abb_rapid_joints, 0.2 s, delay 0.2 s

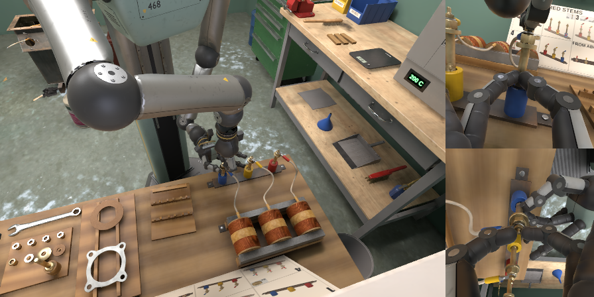R joints 79 16 -111 104 -69 -14 11, 393 -41 120, -4 0 -100, -97 25 4, 4, tips 0 -13 129, 23 94 136, 0 9 130, -23 94 136. L joints -9 -2 -63 48 67 44 132, 375 -35 62, 94 -28 19, -30 -95 10, 0, tips 0 7 144, 23 -96 134, 0 -6 148, -23 -95 135. Torso joints 893. Base. Camera 728 -372 762, -46 44 -77, 67 74 3
T_ROB_R: MoveAbsJ [79.1,16.4,-110.9,103.8,-68.9,-13.7,10.7], vmax, fine, tool0;
T_ROB_R: g_MoveTo 4.1;
T_ROB_R: Set_thumb [0.0,-12.5,128.9];
T_ROB_R: Set_index [23.0,94.4,136.2];
T_ROB_R: Set_middle [0.0,9.3,130.2];
T_ROB_R: Set_ring [-23.0,93.8,136.0];
T_ROB_L: MoveAbsJ [-8.7,-2.4,-62.9,47.6,67.0,43.5,131.6], vmax, fine, tool0;
T_ROB_L: g_MoveTo 0.0;
T_ROB_L: Set_thumb [0.0,6.8,143.7];
T_ROB_L: Set_index [23.0,-96.1,134.5];
T_ROB_L: Set_middle [0.0,-5.7,148.1];
T_ROB_L: Set_ring [-23.0,-95.4,135.2];
Set_torso [893.5];
Set_base [0.0,0.0,0.0];

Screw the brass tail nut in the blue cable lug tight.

T_ROB_R: MoveAbsJ [76.1,17.5,-107.5,103.2,-71.2,-15.7,63.6], vmax, fine, tool0;
T_ROB_R: g_MoveTo 0.0;
T_ROB_R: Set_thumb [0.0,-4.5,123.9];
T_ROB_R: Set_index [23.0,95.4,134.6];
T_ROB_R: Set_middle [0.0,-1.7,123.2];
T_ROB_R: Set_ring [-23.0,92.0,137.0];
T_ROB_L: MoveAbsJ [-8.1,-3.0,-62.5,46.8,66.6,43.6,131.7], vmax, fine, tool0;
T_ROB_L: g_MoveTo 0.3;
T_ROB_L: Set_thumb [0.0,3.6,142.8];
T_ROB_L: Set_index [23.0,-96.6,134.0];
T_ROB_L: Set_middle [0.0,6.6,142.8];
T_ROB_L: Set_ring [-23.0,-94.6,135.0];
Set_torso [894.5];
